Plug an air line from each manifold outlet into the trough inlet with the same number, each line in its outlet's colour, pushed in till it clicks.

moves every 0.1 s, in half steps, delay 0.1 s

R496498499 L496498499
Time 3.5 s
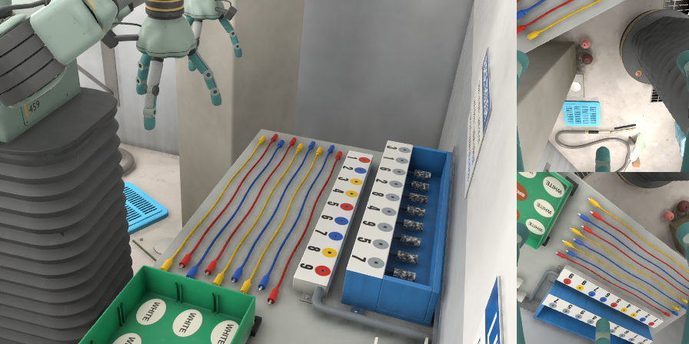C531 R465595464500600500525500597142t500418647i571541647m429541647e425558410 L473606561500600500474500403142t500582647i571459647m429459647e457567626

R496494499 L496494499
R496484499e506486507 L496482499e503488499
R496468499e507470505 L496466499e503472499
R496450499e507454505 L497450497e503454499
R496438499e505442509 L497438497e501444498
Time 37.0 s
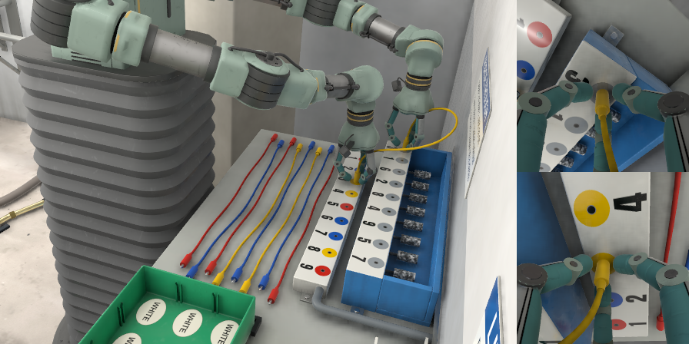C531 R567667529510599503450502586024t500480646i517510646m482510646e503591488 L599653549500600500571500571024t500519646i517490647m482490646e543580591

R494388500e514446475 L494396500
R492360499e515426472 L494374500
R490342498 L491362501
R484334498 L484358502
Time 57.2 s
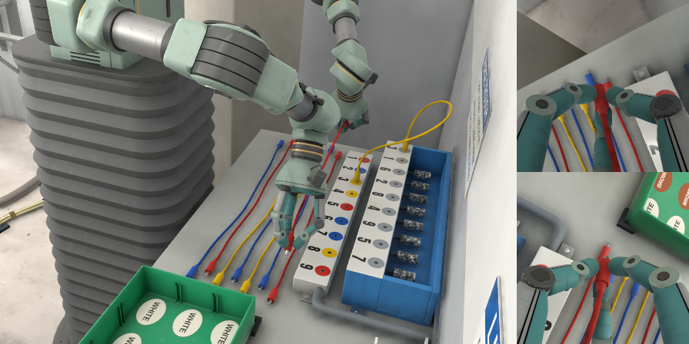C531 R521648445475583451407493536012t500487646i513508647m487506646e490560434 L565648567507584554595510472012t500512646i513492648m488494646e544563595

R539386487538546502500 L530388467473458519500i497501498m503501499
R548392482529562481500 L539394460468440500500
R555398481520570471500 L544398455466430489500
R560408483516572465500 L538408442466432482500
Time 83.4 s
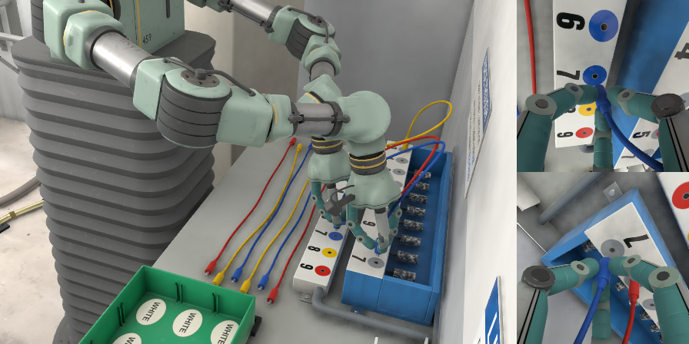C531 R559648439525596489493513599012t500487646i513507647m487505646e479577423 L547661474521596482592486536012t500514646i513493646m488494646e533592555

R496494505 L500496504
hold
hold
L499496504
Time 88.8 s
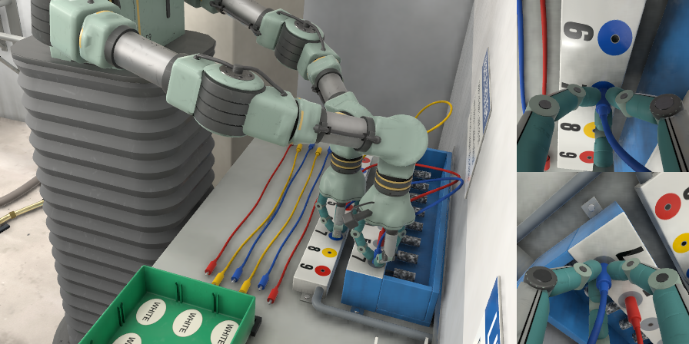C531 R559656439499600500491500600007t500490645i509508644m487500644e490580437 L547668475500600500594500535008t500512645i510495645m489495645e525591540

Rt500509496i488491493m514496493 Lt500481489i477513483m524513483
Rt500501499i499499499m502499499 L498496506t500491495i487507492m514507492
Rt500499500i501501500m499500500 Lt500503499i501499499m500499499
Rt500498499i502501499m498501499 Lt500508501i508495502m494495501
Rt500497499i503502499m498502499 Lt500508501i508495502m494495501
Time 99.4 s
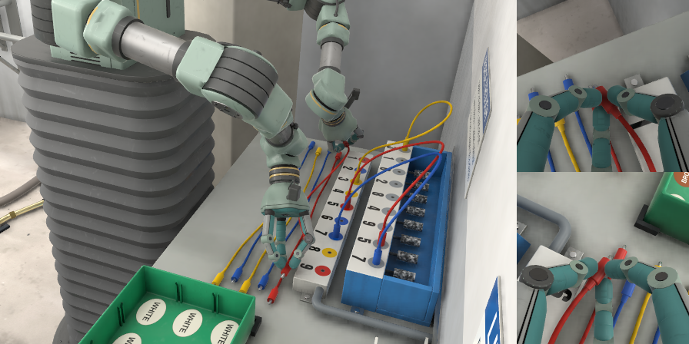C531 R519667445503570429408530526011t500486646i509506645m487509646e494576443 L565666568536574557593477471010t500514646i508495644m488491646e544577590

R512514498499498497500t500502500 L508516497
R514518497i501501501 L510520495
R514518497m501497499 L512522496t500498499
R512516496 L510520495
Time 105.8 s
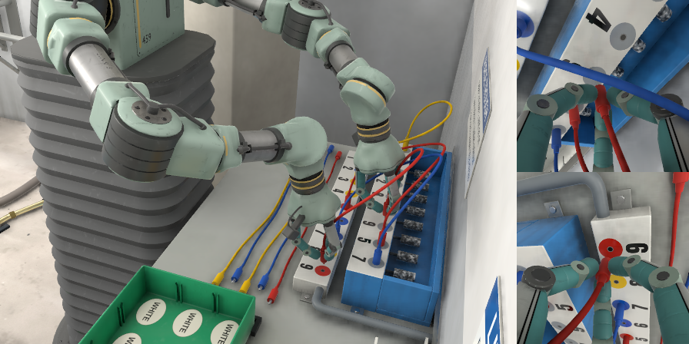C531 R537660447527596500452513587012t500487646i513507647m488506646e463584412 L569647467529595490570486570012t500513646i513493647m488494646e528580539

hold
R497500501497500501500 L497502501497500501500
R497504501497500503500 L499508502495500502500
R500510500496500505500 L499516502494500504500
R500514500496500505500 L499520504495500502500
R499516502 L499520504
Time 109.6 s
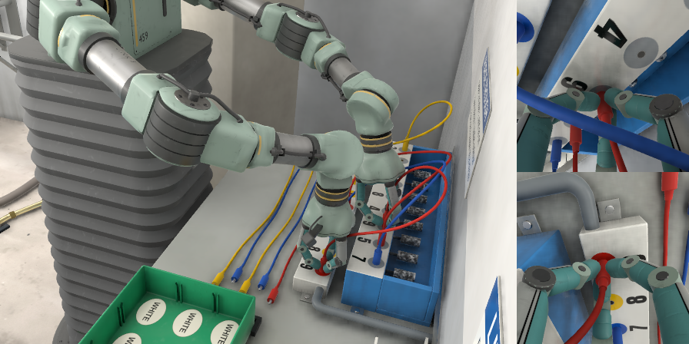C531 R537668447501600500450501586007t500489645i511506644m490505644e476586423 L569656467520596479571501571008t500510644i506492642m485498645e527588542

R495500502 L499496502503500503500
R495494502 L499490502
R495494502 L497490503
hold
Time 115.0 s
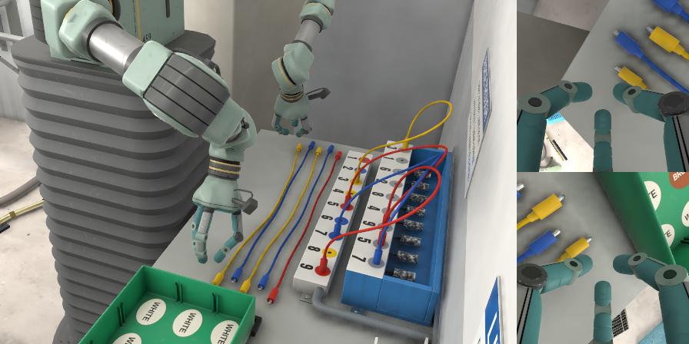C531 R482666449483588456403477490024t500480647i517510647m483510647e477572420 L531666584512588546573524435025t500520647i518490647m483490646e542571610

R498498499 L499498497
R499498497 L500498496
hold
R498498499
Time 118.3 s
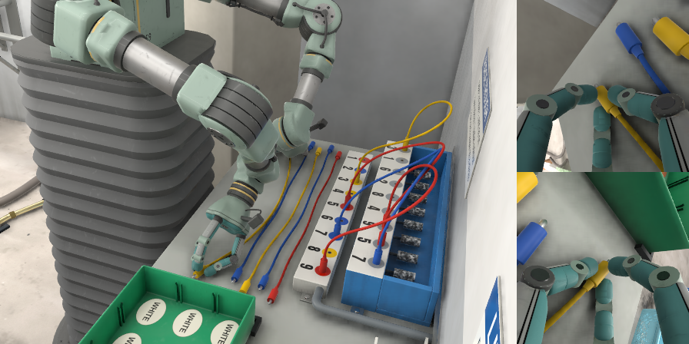C531 R479677453455558432412459523013t500486646i512507646m487509646e493591447 L530677582508559580583540462013t500514646i511493646m487491647e540588577

L497500501
Lm504504498
hold
R498494499 L497494501
R498488499 L497488501
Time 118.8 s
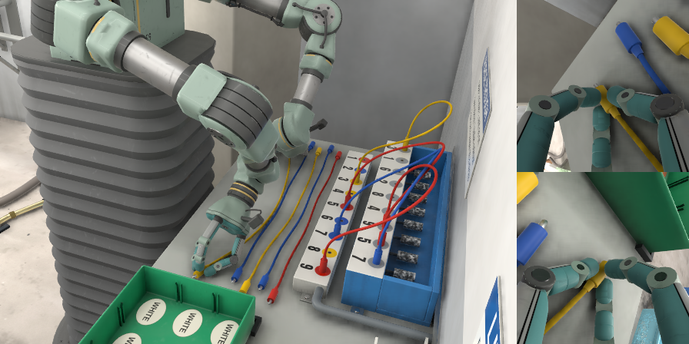C531 R479677453455558432412460523011t500487646i509505645m487509646e493591447 L530677582508559580583540462010t500513646i509495645m488491647e540588577

R498474499 L497474501
R500462500501500498500 L499462502
R508446501499500491500 L506446496496498494500
R523436502498500482500 L516436491490496487500
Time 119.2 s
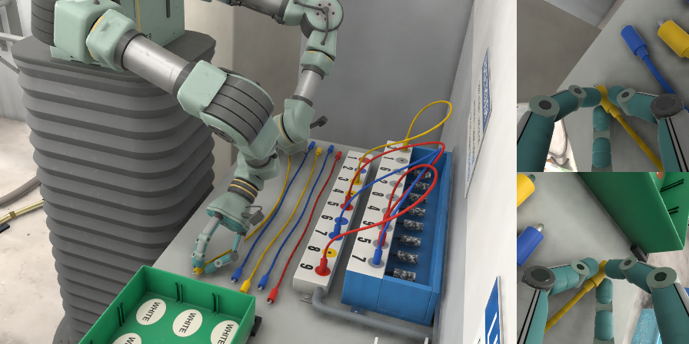C531 R479673453456559432411460523011t500486646i509505645m487509646e494586445 L530673582508559580583540462011t500514646i509495645m488491647e542584578

R549430502497502464500 L535428482481492473500
R572432502494502448500 L553430474472490461500m503506498
R593444498494502438500 L571444466467488453500
R606462492493502435500 L584462462465486452500
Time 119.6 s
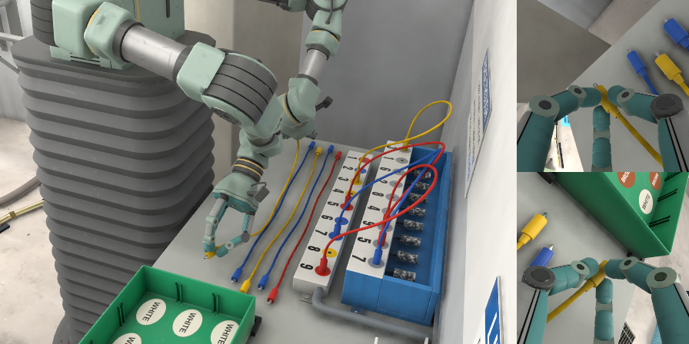C531 R489662453469566431405481524011t500486646i509505645m487509646e495575443 L537662578515566573590521462011t500514646i509495645m487492647e544572583

R614482484494502438500 L593482461466486455500
R615498481495502442500 L596498463469488458500
R598516476495500453500 L591516471475490465500
R576532472497500464500 L579530479482494474500
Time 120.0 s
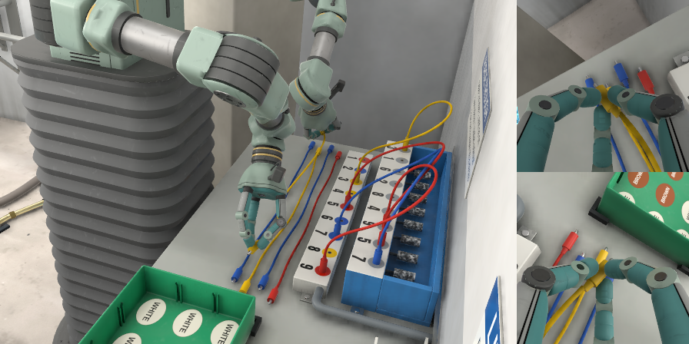C531 R509660450493570429405517526011t500486646i509505645m487509646e495572443 L554660571529574561594490468011t500514647i509495645m487492647e544570587

R549536474498500478500 L558534488489496483500
R530532479499500487500 L541528495493498491500
R513518488 L520516497
hold
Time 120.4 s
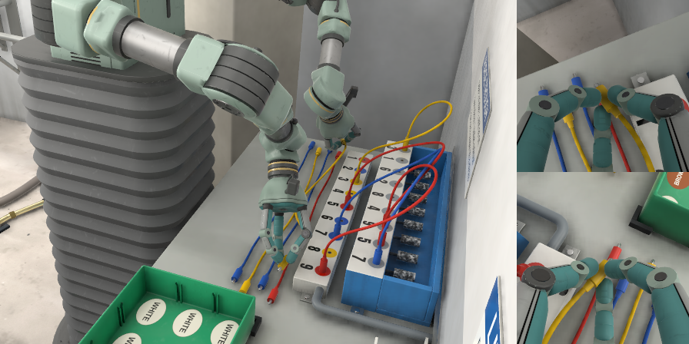C531 R519666446502570428408529526011t500486646i509505645m487509646e494576443 L564665569534575557594478472011t500514647i509495645m487492647e544574588

R498500499501498498500 Lm503504498
Lt500498499
hold
R500498500m502495498 L498498499
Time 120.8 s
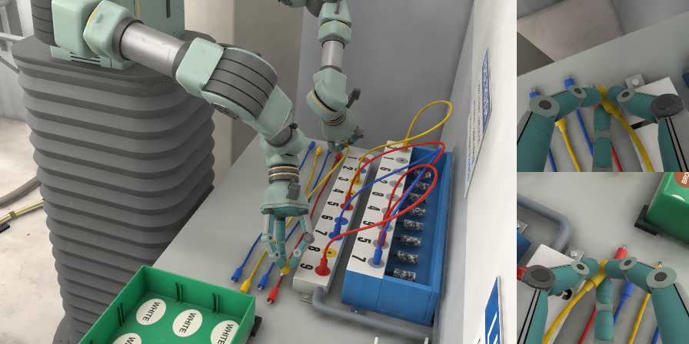C531 R519666446503570428408530525011t500486646i509505645m487509646e494577442 L565666569534575557594478472011t500514647i509495645m487492647e544575588

R503502499 L501502498
R505508498i501500500m501496499 L505508498501502498500i501500500
R510514495t500502499 L509516495
R513518494 L513520494m502504498
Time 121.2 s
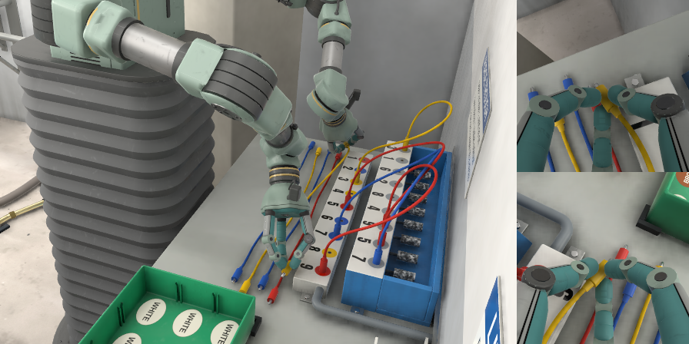C531 R520667446503570428408530525011t500486646i509505645m487509647e494578443 L566667568535575557593478472011t500515647i509495645m487492647e544576587

R513518494 L513520494
R512516496 L510518495
R510512497501500498500 L509516495i499500500
R510508497i499500500 Lm501503499
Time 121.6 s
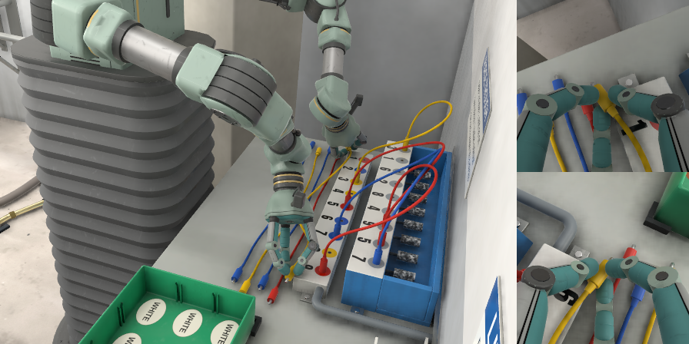C531 R522671445503570428408530525012t500487646i512507645m487509647e494580444 L567670568535574557593478471013t500514646i514493646m488493646e543579586

R500494500t500501500m501498499 L498496499m500500501
R490482505i497498499m502499499 L488484502
R483474506 L483474504
R478470506 L480470507i495503498
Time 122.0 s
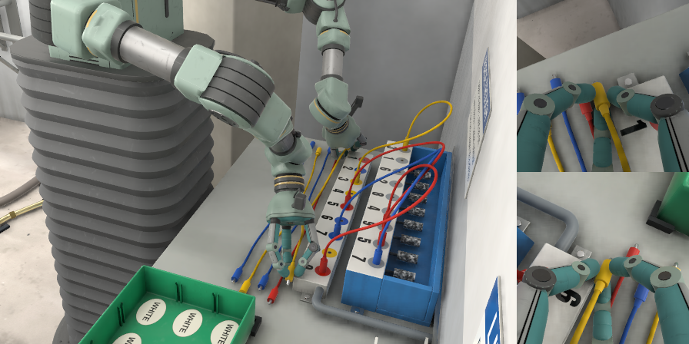C531 R522670445504570429408530525012t500487646i513508646m486507646e494579443 L567670568535574557593478471013t500513646i513492647m488493647e544577586

R481476505 L483476506t501500500m502500499
R488486504
hold
Ri498500500
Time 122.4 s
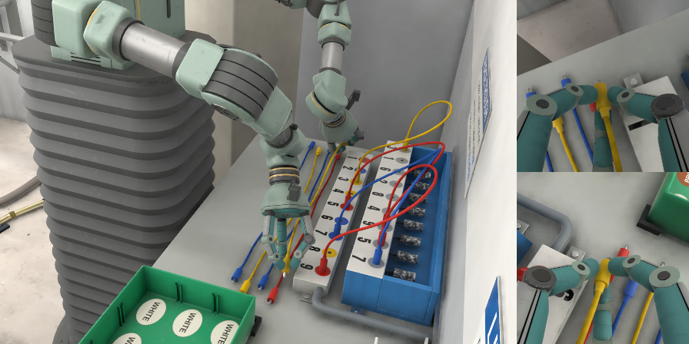C531 R519667446504570429408531525012t500487646i513507646m486507646e494577442 L565666568536574556593477471013t500514646i512493646m487493647e544575587

Lm503500499
Ri498500499
hold
R496494500502500501500 L497494501499500502500
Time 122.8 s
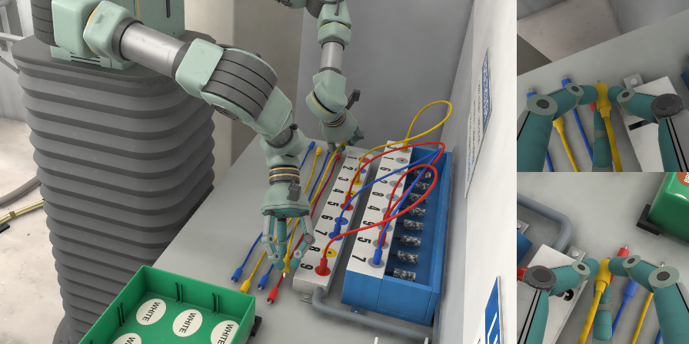C531 R519667446504570429408530525012t500487646i513508646m486507646e494577442 L565667568535574557593478471013t500514646i512493646m488492647e544575587

R498476499509502510500m502499499 L498476499498500510500
R503452497519506523500 L499452497497500525500
R508416497534510539500 L500418494496500543500
R510390495547512551500 L501390492494500558500e504430527
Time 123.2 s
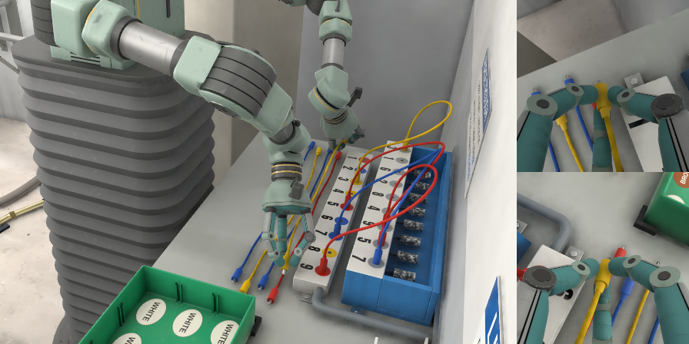C531 R520663446497574433407521529012t500487646i513508646m486507646e493571439 L565662568529578556595485471013t500514646i512493646m488492647e544570590

R514372492554516553500 L505374487490498563500
R518370492555522547500 L508370484487492560500
R530378490549536523500 L519378473478474541500
R542386486537552498500 L532386463471454519500
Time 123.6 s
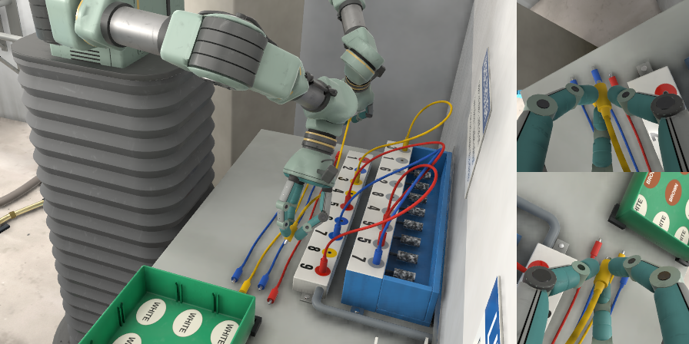C531 R522642445467585460410484539013t500487646i513508646m486507646e489557433 L566642566499586552595517474013t500514646i512493646m488492647e544557594

R550390481526566478500 L543392457467436498500m502501499
R556396479521572469500t500501499 L547396452466428487500
R553408486516566465500m502499499 L545408436467428481500
R551426496513556462500 L541426417468434477500
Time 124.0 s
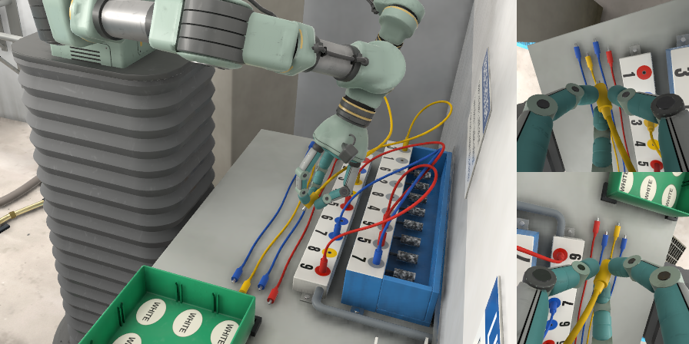C531 R531624443468594488428484568012t500487646i512508646m486507646e483550428 L573624557483594530599515506012t500514646i512493646m488492647e543550597

R544450513508542462500 L537450390472444474500
R541470522506530462500i498500500e481520477 L534468369475450471500
R537484532505520461500e483528478 L530482357478456468500
R530494538503516460500e483530478 L524490352479458466500
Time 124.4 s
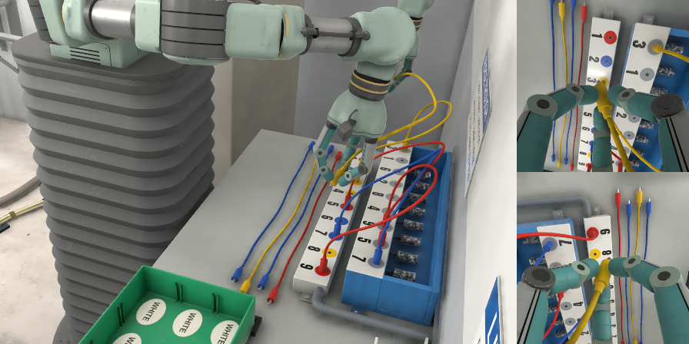C531 R540616445488599499445494583013t500487646i512508646m486507646e479552423 L580616538492599509593504538012t500514646i512493646m488492647e544552588

R517506545501512460500i498499499 L508506353480460464500
R499522551501508460500 L493520353480460464500
R487538555500504461500 L479538361479462466500
R483550555501500464500 L474546369481466467500
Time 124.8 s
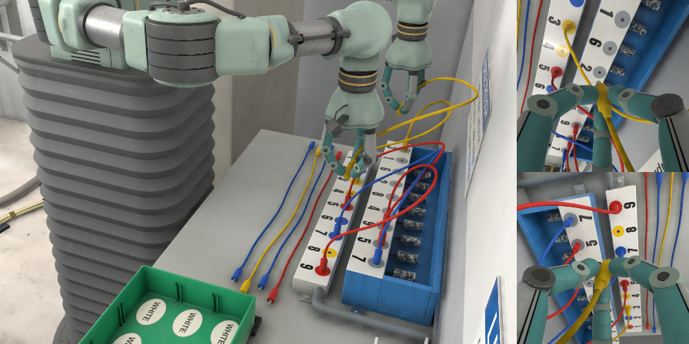C531 R544618452512599500450506587012t500487646i512508646m486506646e474557417 L582618512511599498580492559012t500514646i512493646m488492647e543557574

R484574545502500473500 L477556401486474475500
R489600534502500484500 L484564436491484484500
R492624520501500492500 L492574471
R495634513 L493580491497498497500
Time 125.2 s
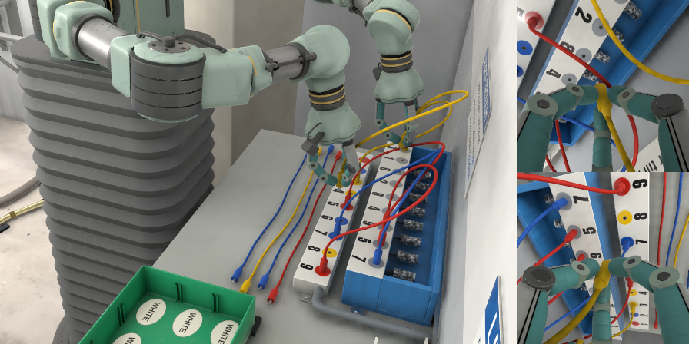C531 R542632459527596500452513587012t500487646i512508646m486506646e472570416 L579628495526596494569486571012t500514646i512493646m488492647e541565565

R496630509i499499499 L494580500t500498499i498501499m502502498
R497616507 L495576502
R496588505 L495564502
R497562503 L495550502
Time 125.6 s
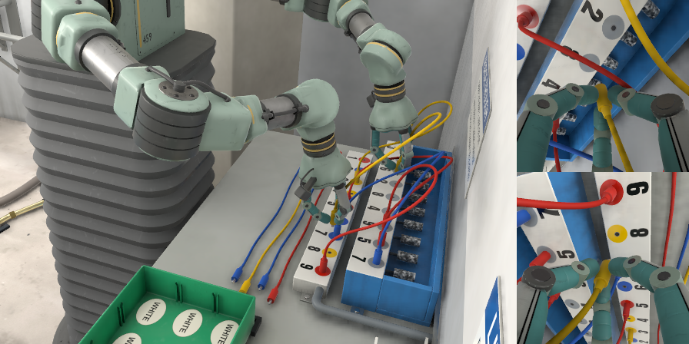C531 R542654461527596501452513587012t500487646i513508646m486506646e471583418 L579642494526596493569486571012t500514646i512493646m488492646e540574564

R497532501 L497530503
hold
L499502504
hold
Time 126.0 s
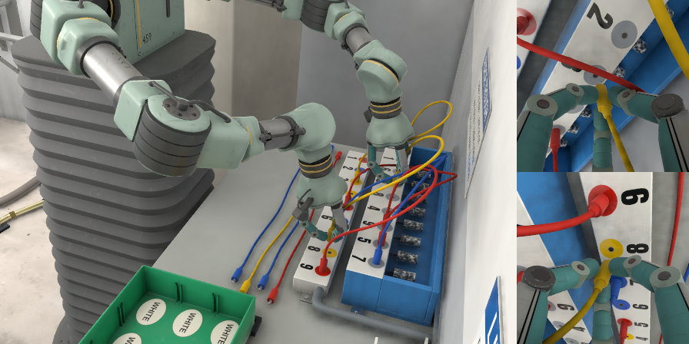C531 R542660461528596501452513587012t500487646i513508646m486506646e471586418 L579647493526596493569486571012t500514646i512493646m488492646e540577564

hold
hold
hold
L498496506
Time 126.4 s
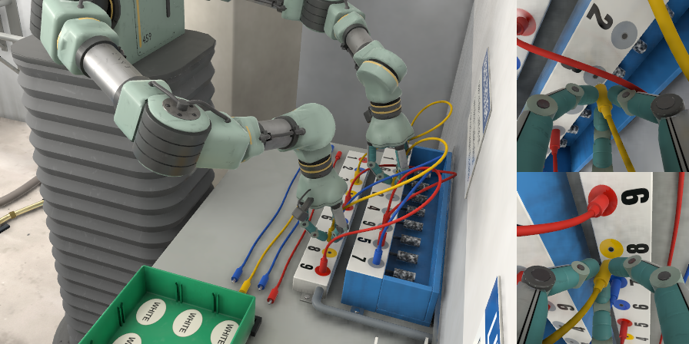C531 R542660461528596501452513587012t500487646i513508646m486506646e471586418 L579648494526596493569486571012t500514646i512493646m488492646e540577564

hold
hold
Ri499498500
hold
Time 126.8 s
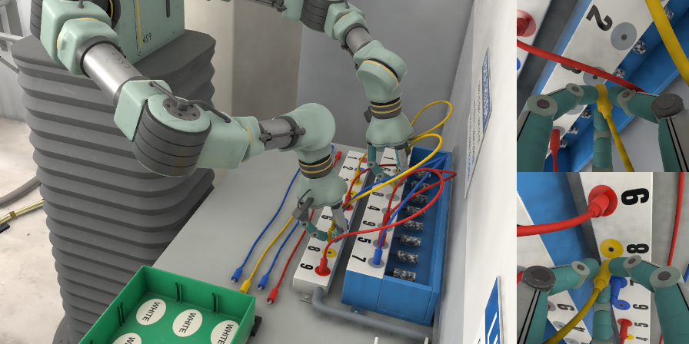C531 R542660461528596501452513587012t500487646i513508646m486506646e471586418 L579647494526596493569486571012t500514646i512493646m488493646e540577564

hold
Ri498499499
hold
hold
